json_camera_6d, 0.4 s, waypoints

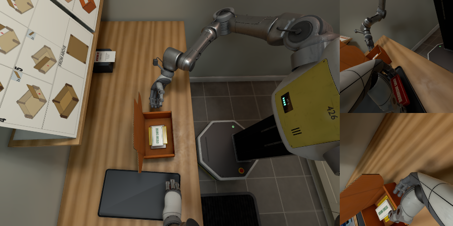R -64 -42 765, -2 99 -12, -55 9 83, 47, tips 13 19 134, 25 82 136, 6 82 136, -11 83 132. L 13 373 694, -11 32 94, -5 94 -33, 84, tips 11 -1 134, 25 -102 136, 7 -102 135, -11 -97 131. Base. Camera 814, 3 -34 -94
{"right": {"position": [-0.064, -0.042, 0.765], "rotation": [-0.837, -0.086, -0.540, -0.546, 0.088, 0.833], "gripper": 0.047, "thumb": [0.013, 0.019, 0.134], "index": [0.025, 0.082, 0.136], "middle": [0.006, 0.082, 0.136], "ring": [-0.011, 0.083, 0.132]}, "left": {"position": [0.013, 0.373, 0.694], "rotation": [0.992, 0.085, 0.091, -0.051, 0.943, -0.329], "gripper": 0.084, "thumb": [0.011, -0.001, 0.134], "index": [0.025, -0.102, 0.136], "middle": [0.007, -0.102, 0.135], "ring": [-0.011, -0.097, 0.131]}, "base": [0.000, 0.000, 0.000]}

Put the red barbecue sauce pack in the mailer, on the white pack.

{"right": {"position": [-0.064, -0.042, 0.765], "rotation": [-0.838, -0.087, -0.539, -0.546, 0.089, 0.833], "gripper": 0.047, "thumb": [0.014, 0.020, 0.134], "index": [0.025, 0.082, 0.136], "middle": [0.006, 0.082, 0.136], "ring": [-0.011, 0.083, 0.132]}, "left": {"position": [-0.008, 0.265, 0.646], "rotation": [0.994, 0.041, 0.105, -0.004, 0.944, -0.329], "gripper": 0.069, "thumb": [0.011, -0.028, 0.133], "index": [0.024, -0.085, 0.136], "middle": [0.006, -0.092, 0.135], "ring": [-0.011, -0.096, 0.131]}, "base": [0.000, 0.000, 0.000]}
